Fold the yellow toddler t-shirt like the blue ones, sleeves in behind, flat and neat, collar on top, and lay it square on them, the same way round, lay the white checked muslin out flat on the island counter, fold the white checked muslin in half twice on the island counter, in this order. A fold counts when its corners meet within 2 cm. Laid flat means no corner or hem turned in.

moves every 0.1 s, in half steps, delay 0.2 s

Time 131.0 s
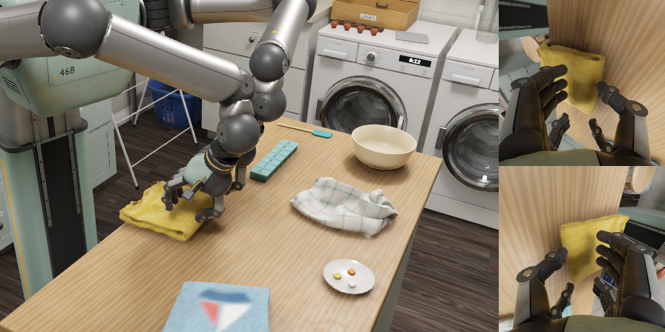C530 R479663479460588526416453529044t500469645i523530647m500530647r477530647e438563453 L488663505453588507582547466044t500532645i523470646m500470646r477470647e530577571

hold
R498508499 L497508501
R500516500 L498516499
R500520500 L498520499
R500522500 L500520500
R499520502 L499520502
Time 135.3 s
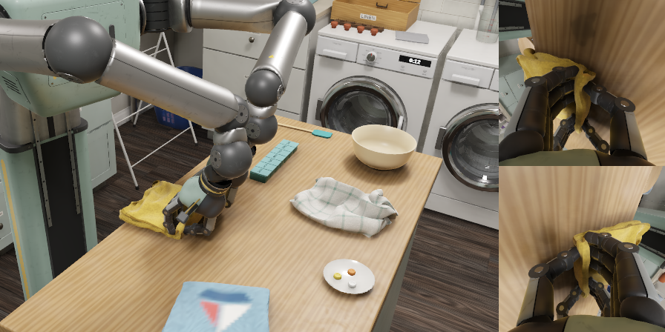C530 R476677480460588526416453529007t500489643i523512645m500514646r477512645e440572450 L485676506453588507582547466008t500511643i523488645m500485646r477488646e531585570

Rr500497499
hold
Lr500503499
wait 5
R494500501
hold
R496500500
hold
hold
R496482500498500496500 L497484501499500494500
R496466500497500491500 L497466501497500491500
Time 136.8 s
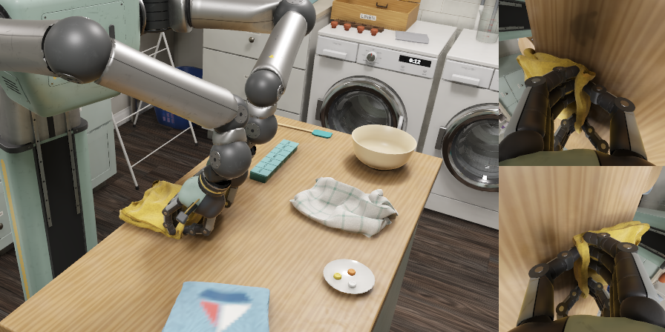C530 R476677480460588526416453529007t500490643i523511645m500514646r477511645e439572450 L485676506453588507582547466007t500511643i523488645m500486646r477488646e531585570

R497458501498500489500 L497458501497500491500
R498458499497502491500 L498458499497500491500i500503500e496468502
R499456497495502490500 L499456497496498488500
R499456497495500490500e479464491 L501458498496498488500
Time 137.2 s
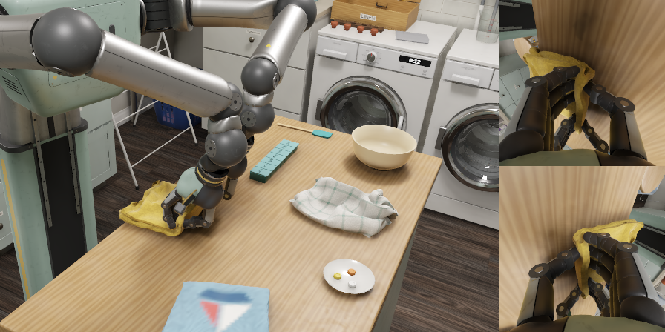C530 R476670481465591524414459530007t500490643i523511645m500514646r477511645e435566446 L485669506458591505584541465007t500510643i523489645m500486646r477489646e531580572

R499458497497500491500e480464494 L502458497497500491500t500495498
R499458497497500491500 L502458497497500491500m500505499
R499458497497500491500 L500456496497500491500
R499456497497502491500 L500456496497500491500e489458498
